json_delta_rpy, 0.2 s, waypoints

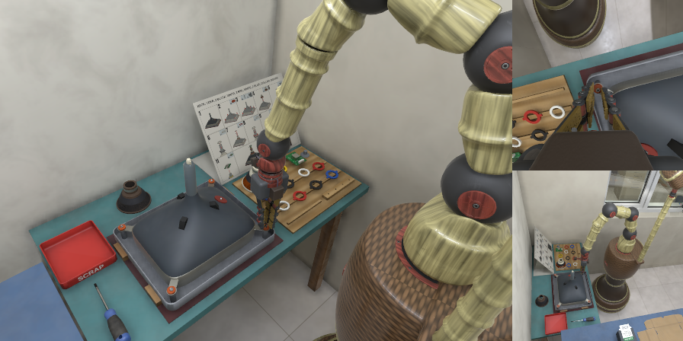R 461 13 69, 0 0 -100, 38 93 0, 15. Base. Camera 81 609 834, 45 -63 -63, -79 -61 5

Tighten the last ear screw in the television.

{"arm": {"position": {"x": 0.8, "y": 0.9, "z": -0.5}, "rotation": {"roll": -0.1, "pitch": -0.4, "yaw": 7.1}, "grip": 0.00}}
